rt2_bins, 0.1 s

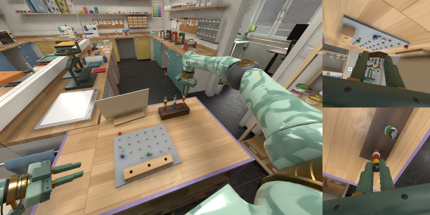R 608 -426 163, 0 1 -100, 87 50 1, 13. L 408 181 112, 21 -80 -57, 97 25 0, 30. Base. Head -25 41. Camera 136 -36 553, 69 -32 -65, -43 -90 0

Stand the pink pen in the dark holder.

0 128 128 128 128 128 128 191 128 128 128 128 128 128 184 128 128 128 128 128
